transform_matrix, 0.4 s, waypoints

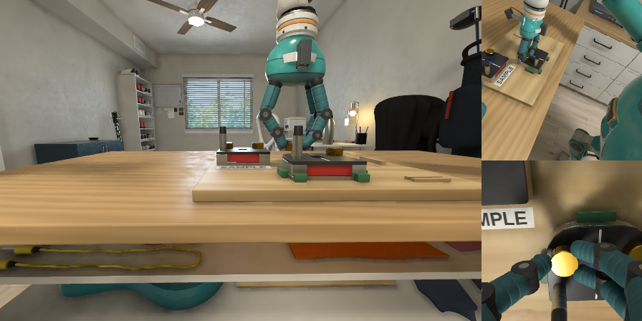R 502 -4 69, 0 0 -100, 22 -97 0, 16, tips 0 -17 146, 12 16 147, -12 17 146. L 299 268 323, 29 -84 -46, -86 -44 27, 126, tips 0 75 145, 12 -74 147, -12 -74 147. Base. Camera 179 18 86, 97 19 -17, 19 -98 0
right matrix: 0.975 0.222 0.000 0.502 0.222 -0.975 -0.004 -0.004 -0.001 0.003 -1.000 0.069; gripper: 0.016; thumb: 0.000 -0.017 0.146; index: 0.012 0.016 0.147; middle: -0.012 0.017 0.146
left matrix: 0.429 -0.856 0.289 0.299 -0.320 -0.443 -0.837 0.268 0.845 0.267 -0.464 0.323; gripper: 0.126; thumb: 0.000 0.075 0.145; index: 0.012 -0.074 0.147; middle: -0.012 -0.074 0.147
base: 0.000 0.000 0.000

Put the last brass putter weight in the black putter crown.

right matrix: 0.975 0.222 0.000 0.502 0.222 -0.975 -0.004 -0.004 -0.001 0.003 -1.000 0.066; gripper: 0.001; thumb: 0.000 -0.009 0.143; index: 0.012 0.009 0.144; middle: -0.012 0.010 0.144
